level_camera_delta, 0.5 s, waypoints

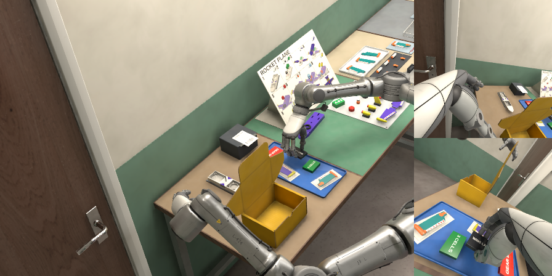R 166 1346 1558, 6 99 -10, -71 -2 -70, 35, tips 14 25 134, 25 76 135, 6 76 135, -11 75 132. L -181 1115 1100, 46 67 58, 78 0 -62, 104, tips 9 10 133, 25 -112 135, 7 -113 135, -11 -113 131. Base. Camera 2218, -9 62 78, 99 15 0

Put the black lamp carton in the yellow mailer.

R515444450500538500486t501511498i499494499m500496499r500498500 L500500500500500500500 B500500500
